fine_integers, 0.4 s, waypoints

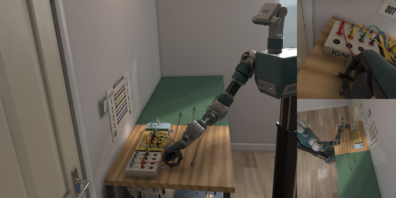R 664 20 21, 21 23 -95, 75 -67 1, 0, tips 18 35 106, 19 55 108, 6 45 63, -10 43 56, -22 42 51. Base. Camera 1130 1194 851, -29 -89 -34, -94 33 -8
66381,2006,2098,-27226,-12217,-4446,17,1774,3486,10608,1899,5538,10810,636,4467,6274,-971,4296,5587,-2198,4174,5125,0,0,0

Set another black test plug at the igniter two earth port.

66024,2096,6229,-26918,-15427,-1340,0,1810,3862,10471,1931,5172,10647,635,4468,6430,-1033,4183,5729,-2089,4076,5244,-14,-13,1
